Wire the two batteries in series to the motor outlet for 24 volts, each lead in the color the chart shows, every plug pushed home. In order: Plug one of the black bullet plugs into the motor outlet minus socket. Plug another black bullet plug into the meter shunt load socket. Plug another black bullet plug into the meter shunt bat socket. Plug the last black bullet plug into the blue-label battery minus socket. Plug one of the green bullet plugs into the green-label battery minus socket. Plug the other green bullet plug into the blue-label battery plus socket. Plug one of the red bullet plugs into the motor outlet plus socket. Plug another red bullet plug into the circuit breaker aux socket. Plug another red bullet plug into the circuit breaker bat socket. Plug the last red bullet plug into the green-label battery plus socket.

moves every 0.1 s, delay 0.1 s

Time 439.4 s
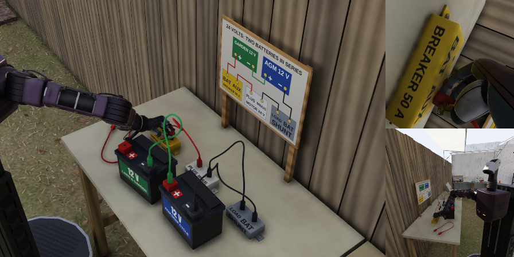C540 R479811611584544468530512595011t512525604i522549605m503547604r491536547l482535543e440738558

R499504499
hold
hold
R499501500499500500500t503529488i495487495m501488494
R499498500500500499500t501511497i498496499m501496498
Rt500499500i500501500m499501500
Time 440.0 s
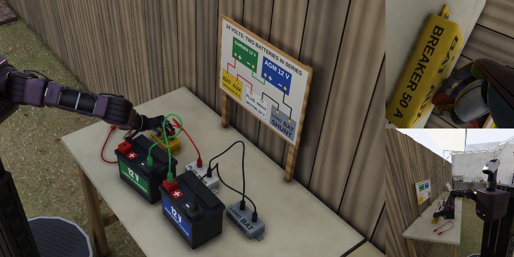C540 R479810611584544467530513594011t512525604i523549605m504547605r491536547l482535543e440738558

Rt500497500i501503500m499503500
Rt499495500i501505500m499504500
R498498501t499488499i500515500m500516500r500499503l500500501
R488495505t500490499i499513500m501515500l500498504
R478491509t500494500i498509500m501511500r500498506l500499503
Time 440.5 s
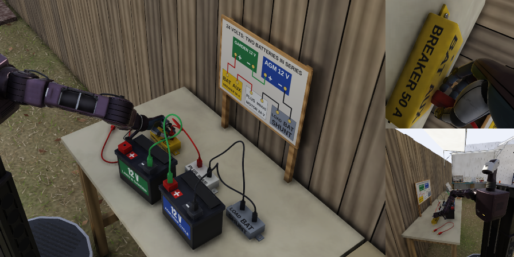C540 R479810611584544467530513594023t512519605i524556605m503553605r491536547l482535543e440737557

R475489510504503503500t501500500i497502500r500500504e501498506
R479489508509507506500m501501500r500500502l501499503
R484490506513510508500r500500502
R488491505515511509500t500501500
R491490505516511509500l500500502
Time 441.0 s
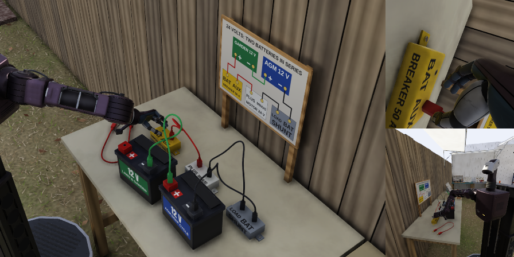C540 R470806615578552466536506593038t513514604i520564605m505565605r491535553l482533548e440736559

R492490504516511509500r500500502
R493490504516511509500
R493490504516511509500
R493489504515511509500
R493489505515511509500
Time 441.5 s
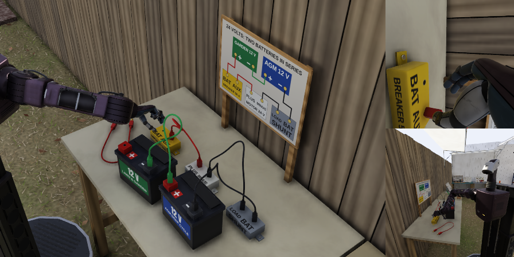C540 R466802617563572470553489584038t513514604i520564605m505565605r491534555l482533550e440734556

R493491505515511509500
R492492506516511510500
R492493506516511510500
R492494506516511509500
R491495506515511509500
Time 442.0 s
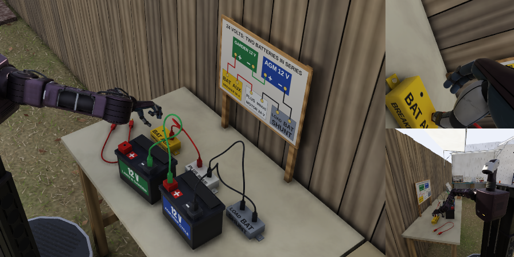C540 R462798620545587480570479568038t513514604i520564605m505565605r491534555l482533550e440732554

R490496506515511509500
R490497506515511509500
R491498506516511509500
R491498506516511509500
R491498506515511509500
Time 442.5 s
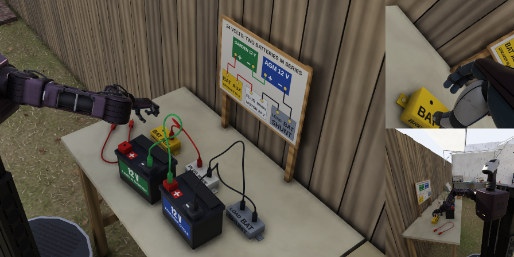C540 R458797623530595497584475547038t513514604i520564605m505565605r491534555l482533550e440732553

R491499505514510509500
R491499504513509508500
R493499503511507506500
R494500503508506505500
hold
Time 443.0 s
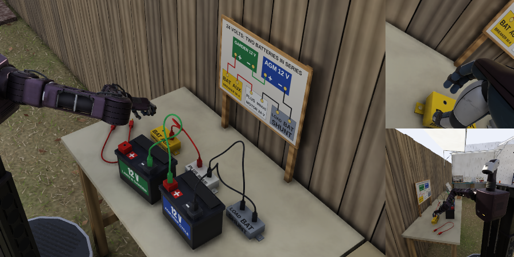C540 R454796626517597516594479528038t513514604i520564605m505565605r491534555l482533550e440732552

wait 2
R499499500
hold
R499499501501500500500
R499500502 B500501497
R499500504500499500500 B501503494
